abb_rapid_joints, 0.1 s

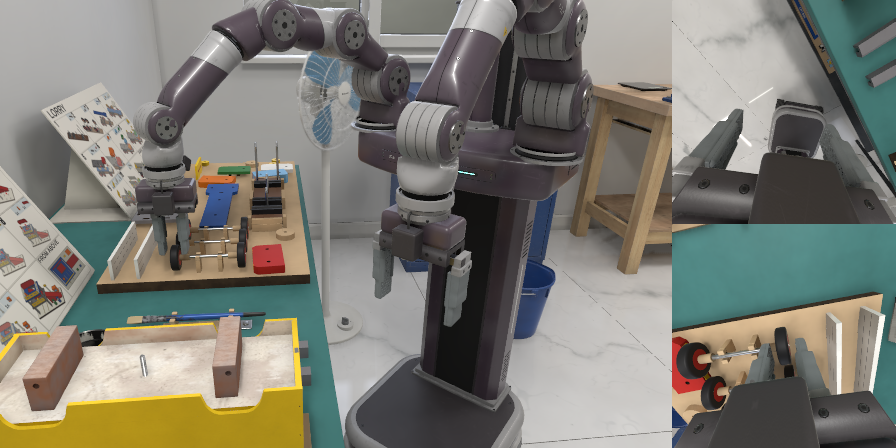R joints 12 52 18 60 0 49 -56, 568 -293 73, 0 0 -100, 70 -71 0, 28. L joints -1 40 13 84 0 44 1, 524 184 124, 0 0 -100, 0 -100 0, 94. Torso joints 707. Base. Camera 1049 458 483, -72 -57 -40, -62 79 1
T_ROB_R: MoveAbsJ [11.6,52.3,18.2,60.0,0.1,49.3,-56.4], vmax, fine, tool0;
T_ROB_R: g_MoveTo 28.0;
T_ROB_L: MoveAbsJ [-0.6,40.0,12.7,83.6,0.0,43.7,0.6], vmax, fine, tool0;
T_ROB_L: g_MoveTo 94.0;
Set_torso [707.0];
Set_base [0.0,0.0,0.0];

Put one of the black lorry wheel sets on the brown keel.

T_ROB_R: MoveAbsJ [11.6,52.5,18.4,60.1,0.1,48.6,-56.4], vmax, fine, tool0;
Set_base [0.0,-0.1,0.0];
